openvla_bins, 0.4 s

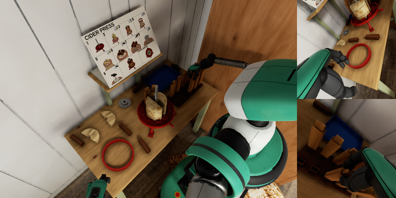R 321 -151 1330, 11 67 74, -71 -47 53, 13, tips 15 32 125, 23 60 126, 6 60 125, -9 41 58, -21 41 53. L -193 412 829, 1 50 86, -3 86 -50, 58, tips 15 -10 124, 24 -83 125, 6 -83 125, -10 -40 66, -21 -39 60. Base. Camera 1168, -1 -60 -80

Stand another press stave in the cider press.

115 93 72 129 124 123 0 128 128 128 128 128 128 128 128 128 127 128 128 128 129 127 128 128 128 128 128 128 154 128 128 128 128 128 128 128 128 128 128 128 128 128 128 128 128 128 128
